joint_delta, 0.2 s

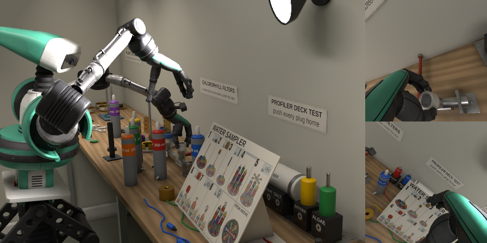R joints 33 110 19 124 110 -86 38, 354 -297 386, 0 0 -100, 100 0 0, 96, tips 15 -12 123, 21 106 124, 4 106 125, -13 107 122, -28 104 102. L joints 112 29 -109 97 70 -77 94, 555 82 112, -8 -3 -100, -92 -37 9, 31, tips 17 -23 124, 24 -68 125, 7 -69 125, -9 -41 58, -21 -41 52. Torso joints 251. Base. Camera -139 -1523 623, 39 89 -23, 91 -41 -4

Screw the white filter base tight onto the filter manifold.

R499502501500501500500500 L497575503532514652211485t500479494i498509498m500510497r499499499l500499499 B500500500
